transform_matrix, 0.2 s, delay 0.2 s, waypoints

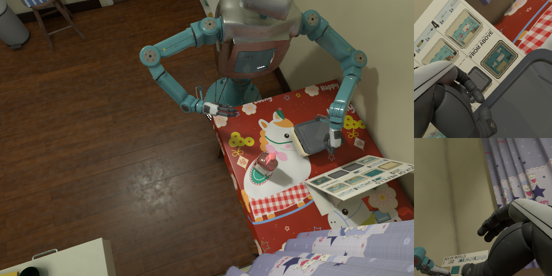R 452 -176 976, 7 98 -17, 73 6 68, 49, tips 15 15 124, 21 78 125, 4 78 125. L 638 312 794, 5 2 -100, -100 -6 -6, 3, tips 18 -36 105, 18 -62 108, 6 -45 63. Base. Camera 1013 -406 2061, -37 8 -93, 14 99 3
right matrix: -0.676 0.733 0.075 0.452 0.177 0.063 0.982 -0.176 0.715 0.677 -0.173 0.976; gripper: 0.049; thumb: 0.015 0.015 0.124; index: 0.021 0.078 0.125; middle: 0.004 0.078 0.125
left matrix: 0.062 -0.997 0.055 0.638 -0.998 -0.061 0.021 0.312 -0.017 -0.056 -0.998 0.794; gripper: 0.003; thumb: 0.018 -0.036 0.105; index: 0.018 -0.062 0.108; middle: 0.006 -0.045 0.063
base: 0.000 0.000 0.000

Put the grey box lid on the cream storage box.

right matrix: -0.676 0.733 0.075 0.452 0.177 0.063 0.982 -0.176 0.716 0.677 -0.173 0.976; thumb: 0.015 0.014 0.123; index: 0.020 0.078 0.125
left matrix: 0.066 -0.996 0.056 0.634 -0.998 -0.065 0.021 0.312 -0.018 -0.057 -0.998 0.765; gripper: 0.000; thumb: 0.020 -0.049 0.098; index: 0.022 -0.046 0.098; middle: 0.006 -0.044 0.064
